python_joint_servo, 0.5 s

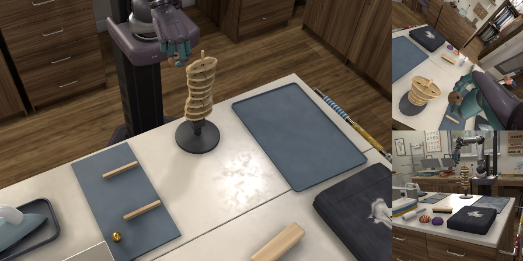R joints 16 -1 -6 93 14 55 -26, 487 -117 1252, -4 -1 -100, 100 -2 -4, 29, tips 15 22 124, 24 65 125, 7 68 126, -10 42 58, -21 41 53. Torso joints 715. Base. Camera 1250 -525 1950, -56 35 -75, 51 86 1
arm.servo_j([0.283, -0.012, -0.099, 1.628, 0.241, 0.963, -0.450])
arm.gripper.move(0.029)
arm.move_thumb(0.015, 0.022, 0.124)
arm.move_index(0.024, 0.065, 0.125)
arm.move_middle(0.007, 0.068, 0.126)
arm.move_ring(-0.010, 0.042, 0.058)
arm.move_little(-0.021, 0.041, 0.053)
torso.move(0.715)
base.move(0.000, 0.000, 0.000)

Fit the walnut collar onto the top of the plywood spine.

arm.servo_j([0.185, -0.088, 0.023, 1.668, 0.121, 0.929, -0.191])
arm.gripper.move(0.014)
arm.move_thumb(0.016, 0.030, 0.124)
arm.move_index(0.023, 0.062, 0.124)
arm.move_middle(0.007, 0.063, 0.124)
